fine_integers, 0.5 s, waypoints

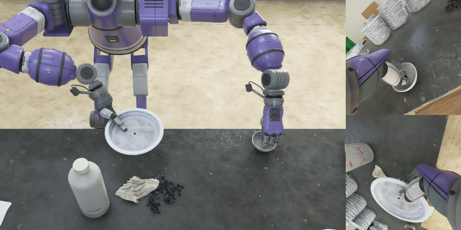R 535 93 100, 62 78 -10, 6 -18 -98, 0, tips 17 41 122, 21 55 125, 6 54 123, -12 51 121. L 524 571 24, 3 0 -100, -100 1 -3, 1, tips 14 -36 125, 16 -59 125, 6 -43 74, -10 -40 66. Camera 1236 244 1003, -65 1 -76, 0 100 1
53505,9257,10025,-16574,4313,-6281,0,1672,4131,12233,2107,5498,12509,576,5356,12345,-1226,5111,12065,52426,57087,2362,-21892,22175,-373,51,1439,-3554,12461,1569,-5870,12548,624,-4340,7433,-988,-4015,6644

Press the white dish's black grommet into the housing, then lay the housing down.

53510,9261,10062,-16555,4314,-6280,0,1762,8132,9588,1813,2082,10246,511,4134,11588,-1135,4545,11791,52357,56214,2354,-21880,22177,-383,11,1513,-3643,12406,1559,-5741,12560,621,-4337,7452,-987,-4028,6664
